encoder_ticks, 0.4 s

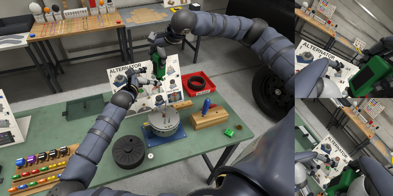R joints 96 27 -75 101 63 -95 72, 565 -63 399, -1 1 -100, 100 -4 -1, 36, tips 15 21 124, 21 72 125, 4 72 125, -12 71 122, -28 68 109. L joints 62 40 -69 104 59 -22 90, 574 -32 339, -6 -95 -31, -100 7 0, 96, tips 15 12 123, 24 -106 124, 6 -106 125, -10 -40 66, -22 -39 59. Torso joints 833. Base. Camera 101 312 804, 58 -39 -71, -59 -80 -4
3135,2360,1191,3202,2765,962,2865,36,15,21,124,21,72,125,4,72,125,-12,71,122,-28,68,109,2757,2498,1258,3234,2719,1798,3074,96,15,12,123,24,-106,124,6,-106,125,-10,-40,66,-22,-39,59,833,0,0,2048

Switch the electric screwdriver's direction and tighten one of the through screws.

3129,2361,1187,3206,2760,965,2868,21,18,62,108,20,48,118,5,59,121,-11,63,120,-28,68,109,2726,2424,1275,3184,2642,1784,3103,96,15,12,123,24,-106,124,6,-107,125,-10,-40,65,-21,-39,59,840,0,0,2048
